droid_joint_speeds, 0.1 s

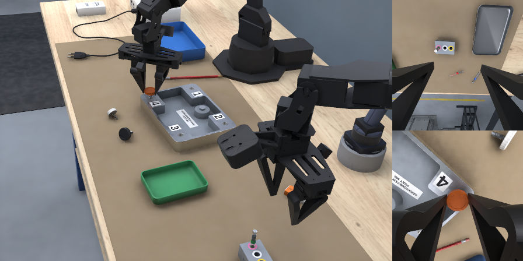R joints 22 10 110 1 60 149, 402 -327 907, -1 0 -100, 80 -60 -1, 29. L joints 39 2 96 -3 82 40, 354 245 1032, 4 3 -100, -1 100 3, 66. Camera 686 709 1552, -30 -76 -58, -94 33 5

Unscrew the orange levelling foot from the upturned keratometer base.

[0.00, 0.00, 0.00, 0.00, 0.00, -2.20, 0.72, 0.00, 0.00, 0.00, 0.00, 0.00, 0.00, 0.00]
